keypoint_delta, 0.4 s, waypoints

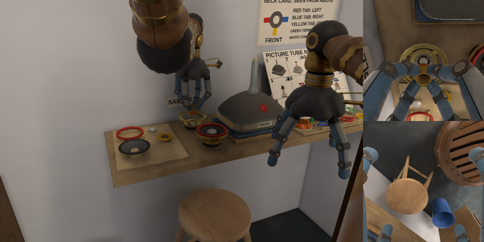R 321 342 579, 0 100 0, -92 0 -40, 195, tips 0 -110 179, 109 0 179, 0 109 179, -109 0 179. L 34 319 901, 0 100 -1, 90 0 -43, 25, tips 0 23 178, 22 0 179, 0 -22 179, -21 0 179. Camera 1180, -1 39 92, 100 2 0

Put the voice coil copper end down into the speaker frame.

R500500500 L499521499487499507513499494t500497498i491500496m500507497r508499497
